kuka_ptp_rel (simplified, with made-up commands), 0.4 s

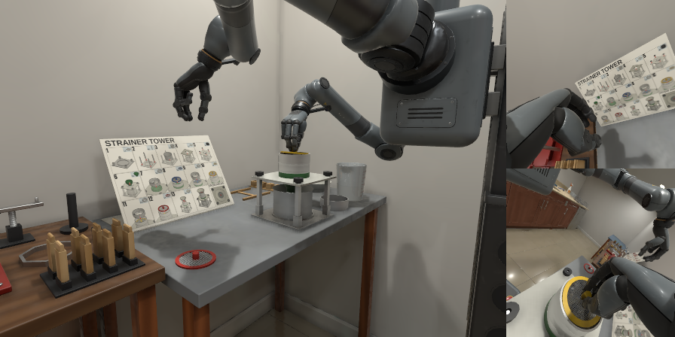R joints 24 36 -13 126 88 -92 -35, 439 -72 234, -2 17 -98, -9 98 17, 3, tips 16 37 123, 25 62 125, 6 51 123, -14 43 56. L joints 99 85 -92 124 69 -71 82, 585 227 334, -2 1 -100, -96 -28 1, 23, tips 17 -27 124, 25 -66 125, 6 -67 124, -13 -40 67. Torso joints 672. Base. Camera -35 775 312, 60 -79 -15, -80 -61 0

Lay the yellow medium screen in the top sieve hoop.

R: PTP_REL {A1 4.41, A2 1.35, A3 -5.75, A4 0.15, A5 -4.42, A6 -2.46, A7 4.05}
R: GRIP(0.0)
L: PTP_REL {A1 -0.02, A2 -0.01, A3 -0.01, A4 -0.06, A5 0.01, A6 0.03, A7 -0.04}
L: GRIP(22.9)
